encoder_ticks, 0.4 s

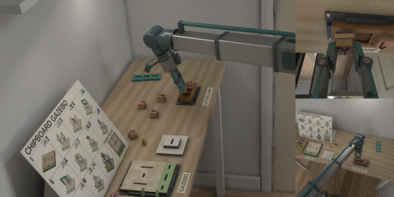R joints 23 87 195 171 -11 -106 149, 727 -330 874, -37 -5 -93, 13 -99 0, 25. Torso joints 638. Base. Camera 307 1369 1805, 28 -83 -49, -96 -25 -11
2307,3038,195,171,1922,844,3739,25,638,0,0,2048

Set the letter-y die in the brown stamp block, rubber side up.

2321,3031,192,168,1947,839,3815,16,638,0,0,2048
